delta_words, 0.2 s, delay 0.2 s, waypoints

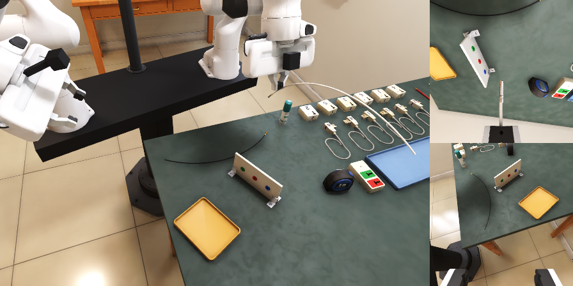R -263 354 428, 74 66 15, 9 12 -99, 61. L 180 380 581, 11 94 -33, 87 7 50, 0. Camera 650, 4 72 70, 100 -5 0

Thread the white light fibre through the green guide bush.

R right 77 down 52 near 30 tipnear 13 ccw 12 tipleft 11 close 12 L left 6 down 19 near 19 tipnear 3 ccw 29 tipleft 15 close 1
